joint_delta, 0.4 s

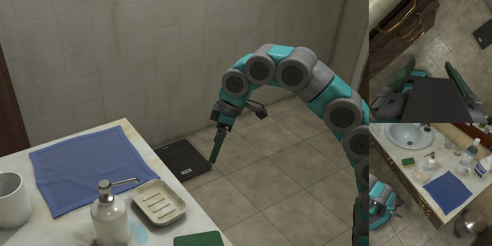R joints 6 4 6 11 -9 37 -16, 513 -138 780, 22 1 -98, 3 -100 -1, 80. Torso joints 109. Camera 399 689 1457, 19 -79 -58, -97 -24 0

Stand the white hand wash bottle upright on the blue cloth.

R489471515504513468488500
